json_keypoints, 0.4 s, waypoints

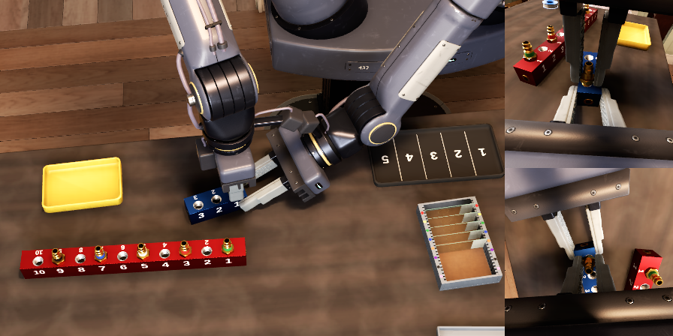R 440 -318 50, -1 1 -100, 99 14 0, 16. L 432 -305 19, 24 -88 -41, -96 -26 0, 30. Camera 1127 -317 1074, -57 2 -82, 9 100 -3
{"right": {"points": [440.2, -319.1, 169.7, 421.9, -321.0, 49.8, 457.3, -315.9, 49.6]}, "left": {"points": [402.8, -199.7, 68.0, 407.7, -311.9, 18.8, 455.7, -298.7, 18.7]}}

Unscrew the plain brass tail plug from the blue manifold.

{"right": {"points": [440.7, -319.3, 169.8, 421.5, -336.6, 49.9, 457.7, -301.0, 49.7]}, "left": {"points": [402.3, -199.2, 67.9, 421.5, -307.4, 18.7, 441.0, -302.0, 18.7]}}
